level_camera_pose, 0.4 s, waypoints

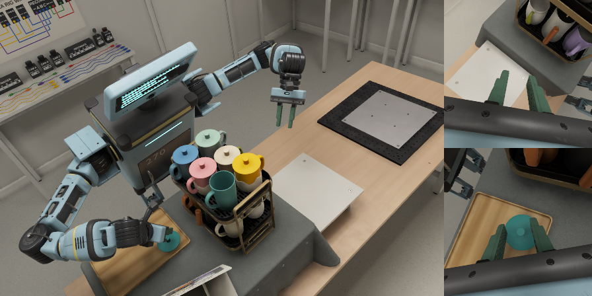R -354 931 598, 17 82 54, 95 1 -31, 40. L 93 784 888, -23 82 -53, -92 0 40, 31. Base. Camera 1237, -11 69 71, 99 16 0
R412733399517582554595501469040 L523696472477582447408500540031 B500500500

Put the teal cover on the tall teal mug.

R411746400517582554595501469040
